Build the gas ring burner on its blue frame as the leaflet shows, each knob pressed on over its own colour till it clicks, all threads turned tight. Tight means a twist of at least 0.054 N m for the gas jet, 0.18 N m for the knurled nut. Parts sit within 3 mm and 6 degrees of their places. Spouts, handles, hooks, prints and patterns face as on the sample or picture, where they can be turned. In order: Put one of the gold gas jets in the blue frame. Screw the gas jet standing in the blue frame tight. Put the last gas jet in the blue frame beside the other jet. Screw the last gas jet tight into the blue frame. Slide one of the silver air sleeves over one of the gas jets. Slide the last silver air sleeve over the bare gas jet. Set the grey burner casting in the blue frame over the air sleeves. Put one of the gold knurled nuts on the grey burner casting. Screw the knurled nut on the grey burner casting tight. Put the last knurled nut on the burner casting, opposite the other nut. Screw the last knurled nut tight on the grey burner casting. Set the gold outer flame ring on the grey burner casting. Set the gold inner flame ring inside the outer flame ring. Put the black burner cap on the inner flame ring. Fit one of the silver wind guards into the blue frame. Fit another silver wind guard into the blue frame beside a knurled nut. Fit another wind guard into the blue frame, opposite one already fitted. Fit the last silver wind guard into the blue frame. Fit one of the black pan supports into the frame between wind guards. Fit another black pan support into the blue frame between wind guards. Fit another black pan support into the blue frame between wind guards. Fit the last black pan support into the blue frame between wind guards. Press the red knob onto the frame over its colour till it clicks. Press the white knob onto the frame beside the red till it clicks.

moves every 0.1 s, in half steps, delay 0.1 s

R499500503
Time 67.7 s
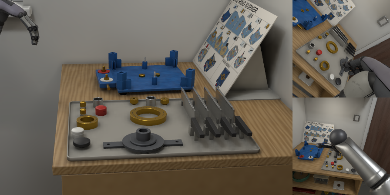C521 R420578551500600500600500503080t513490603i518589604m503590605r489590602e353563495

hold
Ri501500500r500491501
Rm501500500r500464495
Ri502500500m502500500r502447472
Rr502458456
Rr502482465
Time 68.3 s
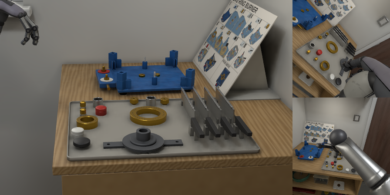C521 R420578551500600500600500503080t513490603i519589604m504590605r489551595e353563495

Rr501497483
Rr500499494
Rr500500495
R503498503
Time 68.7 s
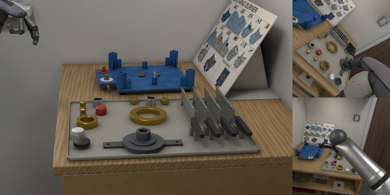C521 R420578551500600500600500503080t513489603i520589604m505590605r492533559e353563495

R512494503502504495500
R530490505508508488500
R553482508514514477500
R577474508523520466500
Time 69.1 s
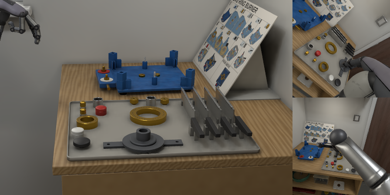C521 R423577551504600502600496500080t513489603i520589604m505590605r492533555e354562495

R598462511530524457500
R614450512535524448500
R624438515540520440500
R628426520541514433500
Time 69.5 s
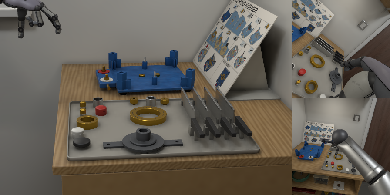C521 R440571553529594517595473484080t513489603i520589604m505590605r492533555e357562497

R622418526543504427500
R610412538538490425500e536502517
R590412553531476426500e535498520
R565422572521460432500e532492525
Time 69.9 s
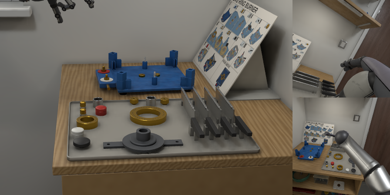C521 R462556558563569536577443473080t513489603i520589604m505590605r492533555e363561500

R540440589506446443500e531488528
R515470602490436456500e528486529
R497504606475432472500e527482532
R483544598462430488500e525482533
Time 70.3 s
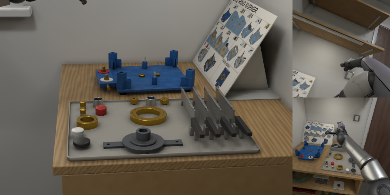C521 R469546573567546558561421492080t513489603i520589604m505590605r492533555e368559505

R476580582449436507500e523482534
R474608557440444521500e521482534
R477630527431458536500e519482535
R481640495427472544500e517482534
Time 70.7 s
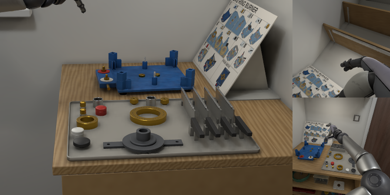C521 R466557585547561564558424530080t513489603i520589604m505590605r492533555e371556509

R484632468426486547500e514482533
R485618445430498545500e513484529
R489598433435506541500e511486526
R492578430441512536500e510488524
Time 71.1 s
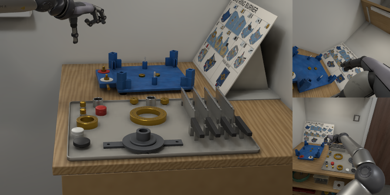C521 R462583579517593532569465564080t513489603i520589604m505590605r492533555e374553516

R494558435451514527500e509490520
R494542446461514521500e505492517
R494524461473512514500e503494512
R495512478484508509500
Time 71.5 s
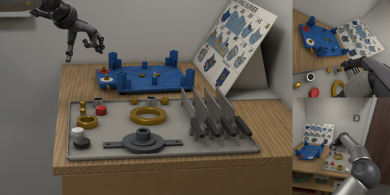C521 R460593568503600507576493564080t513489603i520589604m505590605r492533555e375552518

R497504493493504503500
R498500501
R499498503
hold
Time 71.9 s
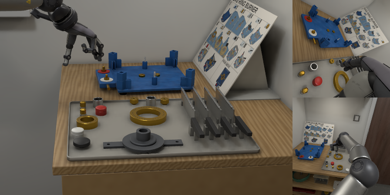C521 R460595565500600500579500562080t513489603i520589604m505590605r492533555e375551519

hold
hold
hold
R498496505
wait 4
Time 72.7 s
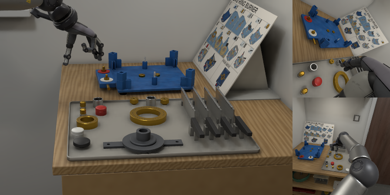C521 R460594565500600500579500562080t513489603i520589604m505590605r492533555e375551519

R497514503t500504501i500494501m500496500
R497534503t500512501i500485501m500488500
R496564502m500488500
R498588501t500512500i500489500m500488500
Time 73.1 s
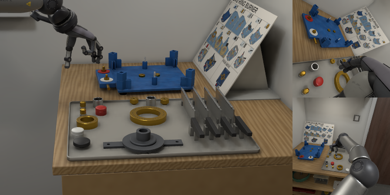C521 R460599566500600500579500562066t513499605i520576605m505579605r492533555e375552519

R498606501t500511500i500489500m500488500
R499610503t500513500i500488500m500488500
R498594501t500513500i500490500m500488500
R496572502t500506500m500495500
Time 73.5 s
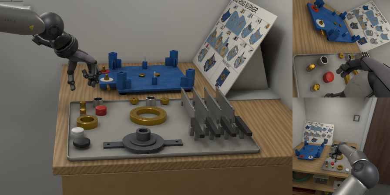C521 R460617565500600500579500562037t513514605i520562606m505565605r492533555e378556517

R496542502t500503500m500495500
Rt500499500m500499500
R499504503t500508499i500495499m500495499r500501499
Rt500502500i500500499m500499500r500501500
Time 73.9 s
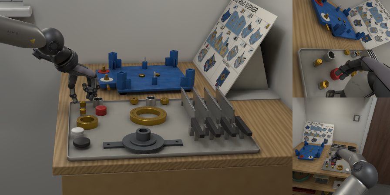C521 R460622565500600500579500562032t513516605i520560606m505561605r492533555e379557517

Rt500501500i500501500
Rr500500501
R499504503
R499514507498502501500
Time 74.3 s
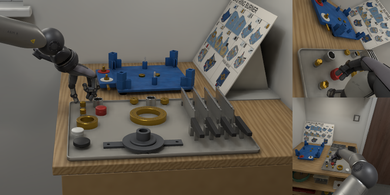C521 R460622566500600500579500562028t513519604i520560605m505560605r491534556e379557517

R499528507498504501500
R499538509e511510506
R498540505
R497534503
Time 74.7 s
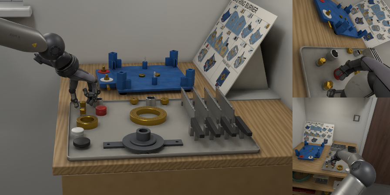C521 R460628567500600499580501560029t513519604i520560605m505560605r492534556e381559518

R498524501
hold
R499504503
hold
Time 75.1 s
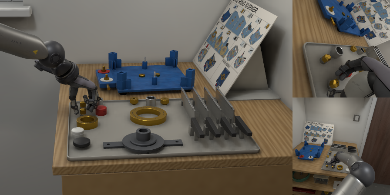C521 R460631566500600500580500560029t513519604i520560605m505560605r492534556e382560518

hold
R499500503t500505500i500495500m500495500
hold
R499500503t500505500i500495500m500495500
Rt500504500i500495500m500495500
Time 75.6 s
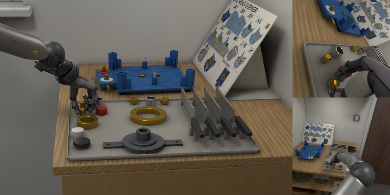C521 R460632567500600500580501560019t513523604i520555605m505555605r492534556e382560519

Rt500504500i500495500m500495500
Rt500504500i500495500m500495500
Rt500504500i500494500m500494500
Rt500499500i500498500m500494500
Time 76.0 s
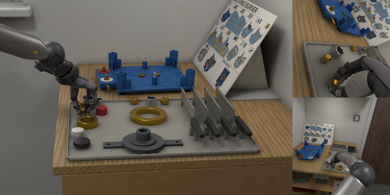C521 R460632567500600500580501560011t513526605i520550606m505549606r492534556e382560519

Rt500504499i499498499m500498499
Rt501512496i499496498m500497497r500500498
R498492501t501515495i499495498m500497497
R498482501i499494498r500500497
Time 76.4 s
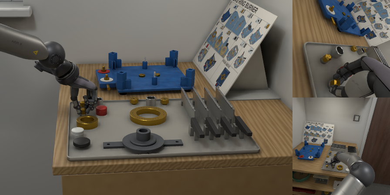C521 R460632567500600500580501560009t512528604i520550606m505548605r492534554e382560519

R499462503t501512497i499493498m500495498
R499442503t502511497r500500498
R499426503r500500498
R498418501
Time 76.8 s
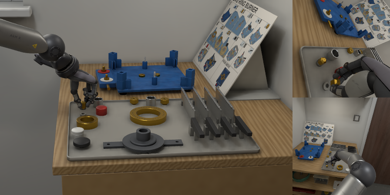C521 R460625567500600500580501560008t512528604i521550606m506549605r492534552e381558518

R498424501i498492497r500500498
R499436503
R499456503t502512496m499494497r500501498
Rr500501498
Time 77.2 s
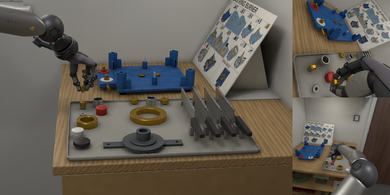C521 R460613566500600500580501560008t512528604i521549606m506548605r492534549e377554519

Rt503513496r500501498
R497496503i498492497
Rr500501499
Rt502514496i498491497
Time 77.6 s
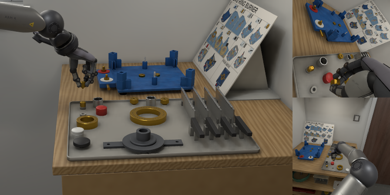C521 R460612567500600500580501560008t513528604i520550606m505548605r491536547e377554519

Rt502514495
Rt502515495 B506502501
Ri498490496 B517505504
Rm500494498 B529508506
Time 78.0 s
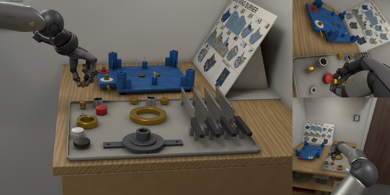C521 R461611568500600500580500561007t513529604i521550606m505548605r491536547e380554520

Rm500494497 B540511509
Rt502515494i497490496 B549514511
Rt502516494 B557516513
B561517513
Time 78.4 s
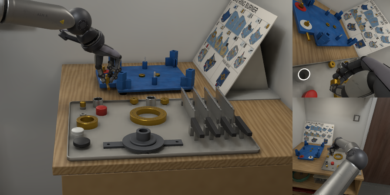C521 R479611577500600500578500563007t513529604i521549605m505548605r491536547e395554525

B564518514
B564518514
B561517514
B556516513
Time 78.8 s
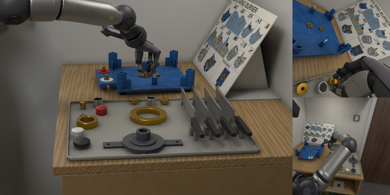C521 R506612592500600499575501566007t513529604i520550605m505548605r491536547e424554537

B550514511
B541512509
B531508507
B519505504
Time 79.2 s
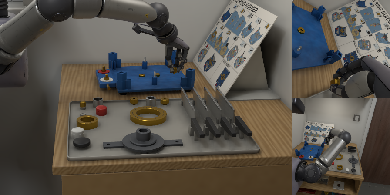C521 R526612605499600499573501568007t513529604i520550606m505548605r491536547e447554547

hold
hold
hold
hold
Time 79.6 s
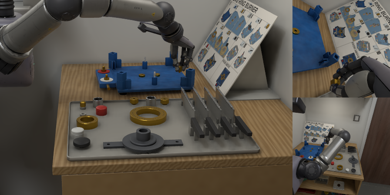C521 R528611606500600500573500568007t513529604i520550606m505548605r491536547e452554550

R503502503
hold
hold
hold
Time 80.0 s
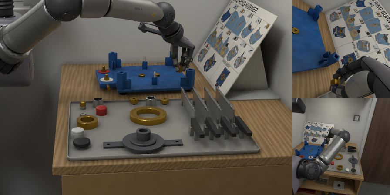C521 R529612606500600499573501568007t513529604i520550606m505548605r491536547e452554550

R499504503
R499518503e500518500
R499536503e500536500
R496550502e500550500
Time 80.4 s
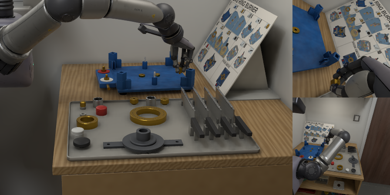C521 R529615606500600500573501568007t513529604i520550606m505548605r491536547e452556550

R498554501e500554500
R498546501e498552501
R499530503e498538501
hold
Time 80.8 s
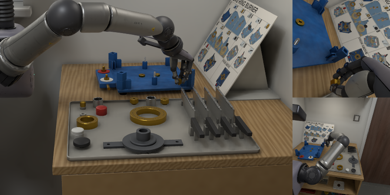C521 R529623606500600500573501568007t513529604i520550606m505548605r491536547e452565550

Ri497488496m500495498
hold
hold
R494490511500492500500
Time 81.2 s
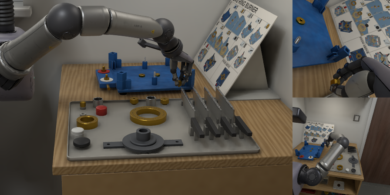C521 R529623606500600500573501568008t513529604i519550606m505548605r491536547e452566550

R489482526500482500500
R481480552500468500500t502510497i499490496m500497499
R473484574500452500500
R463490598500436500500
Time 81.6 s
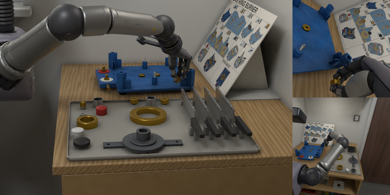C521 R527621611500600500564501576008t513528604i520550606m505548605r491536547e453566551

R456494616500422500500t502511496
R452498627502416499500
R451500630502414499500t502512496
R455504619503420501500t503513496m500496498
